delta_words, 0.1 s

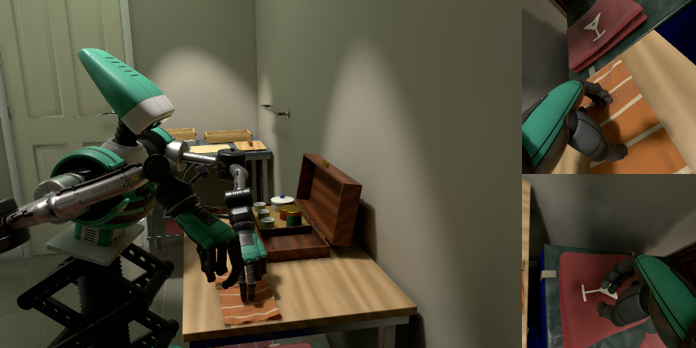R -85 375 731, 0 100 0, 89 0 -46, 20, tips 15 29 124, 24 64 125, 6 64 125, -10 40 66, -21 40 60. L -56 532 982, 1 100 -1, -22 1 98, 70, tips 15 -4 124, 24 -89 126, 6 -89 125, -10 -41 66, -22 -39 59. Base. Camera 547, -1 24 97, 100 3 0

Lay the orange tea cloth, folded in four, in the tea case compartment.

R down 1 tipaway 0 open 1t500500500i500500500m500500500r500500499l500500500 L down 3 away 1 tipaway 0 close 4t500496500i500502500m500503500r500500500l501500500 B500500500
